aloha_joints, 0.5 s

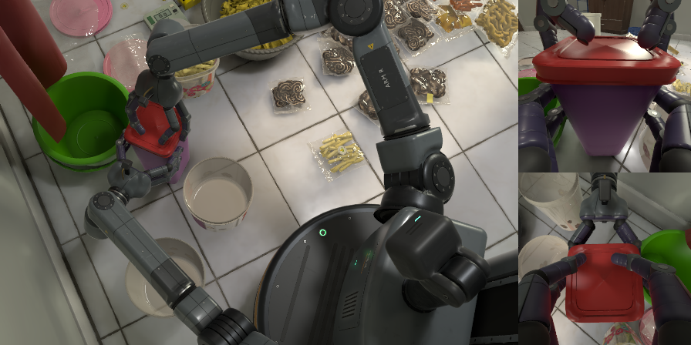R joints -58 130 39 89 143 -55 16, 685 -280 313, 6 49 -87, 99 -12 0, 39, tips 22 -38 175, 22 20 171, -22 74 175, -22 -76 175. L joints 45 -9 -31 47 87 -70 7, 686 -267 226, -13 -94 -30, -99 13 0, 120, tips 22 70 177, 22 -69 176, -22 -68 176, -22 69 176. Torso joints 12. Camera 334 192 1632, 4 -32 -95, -95 -29 6
[0.790, -0.159, -0.550, 0.815, 1.519, -1.221, 0.127, 0.79, 0.022, 0.070, 0.177, 0.022, -0.069, 0.176, -0.022, -0.068, 0.176, -0.022, 0.069, 0.176, -1.007, 2.261, 0.685, 1.555, 2.500, -0.951, 0.285, 0.25, 0.022, -0.038, 0.175, 0.022, 0.020, 0.171, -0.022, 0.074, 0.175, -0.022, -0.076, 0.175, 0.012]

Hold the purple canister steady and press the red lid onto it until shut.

[0.790, -0.159, -0.548, 0.812, 1.521, -1.222, 0.121, 0.69, 0.022, 0.061, 0.178, 0.022, -0.050, 0.177, -0.022, -0.050, 0.177, -0.022, 0.046, 0.178, -1.011, 2.263, 0.687, 1.549, 2.501, -0.955, 0.283, 0.75, 0.022, -0.076, 0.178, 0.022, 0.072, 0.178, -0.022, 0.075, 0.178, -0.022, -0.075, 0.178, 0.012]
